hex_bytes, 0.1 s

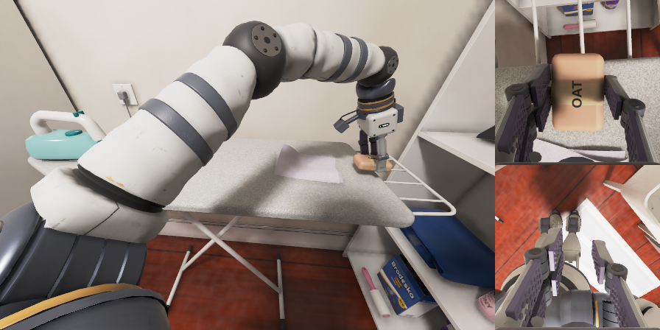R 238 35 -39, 0 100 0, 64 1 -77, 30. L 343 231 380, 40 92 0, -15 7 -99, 54. Camera 1161, 0 55 83, 100 0 0

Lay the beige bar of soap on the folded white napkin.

800800800800800800BF879881277D7F880481BA76
